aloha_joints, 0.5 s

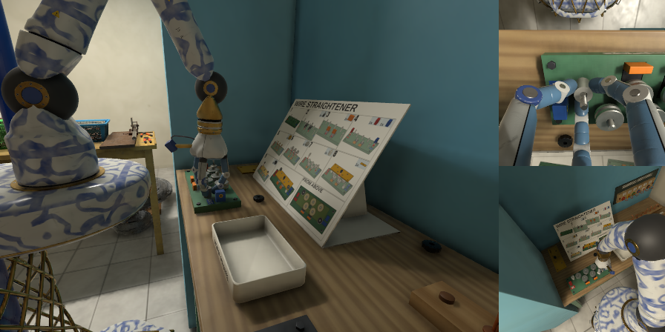R joints -5 23 -8 133 11 29 -73, 369 -6 42, -7 4 -100, 49 87 -1, 17, tips 0 -15 146, 16 9 146, -14 8 146. Torso joints 536. Base. Camera 285 -586 280, 31 90 -29, 95 -32 1
[-0.089, 0.395, -0.147, 2.329, 0.184, 0.504, -1.270, 0.12, 0.000, -0.015, 0.146, 0.016, 0.009, 0.146, -0.014, 0.008, 0.146, 0.536, 0.000, 0.000, 0.000]

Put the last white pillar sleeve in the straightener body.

[-0.088, 0.396, -0.146, 2.331, 0.186, 0.498, -1.270, 0.19, 0.000, -0.020, 0.147, 0.019, 0.012, 0.146, -0.020, 0.011, 0.147, 0.536, 0.000, 0.000, 0.000]
